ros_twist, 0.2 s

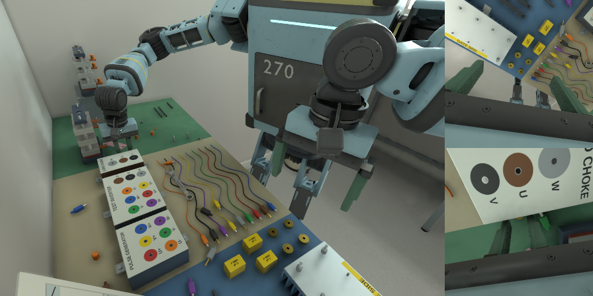R 397 -441 34, 0 0 -100, 94 -35 0, 27. L 393 180 268, 0 0 -100, 0 -100 0, 110. Base. Camera 712 235 529, -66 -50 -56, -63 78 4

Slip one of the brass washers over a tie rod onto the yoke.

right_twist: {linear: {x: -0.002, y: -0.001, z: -0.078}, angular: {x: 0.00, y: 0.00, z: 0.00}}
right_gripper: {position: 0.027}
left_twist: {linear: {x: 0.000, y: 0.000, z: 0.000}, angular: {x: 0.00, y: 0.00, z: 0.00}}
left_gripper: {position: 0.110}
cmd_vel: {linear: {x: 0.000, y: 0.000}, angular: {z: 0.00}}
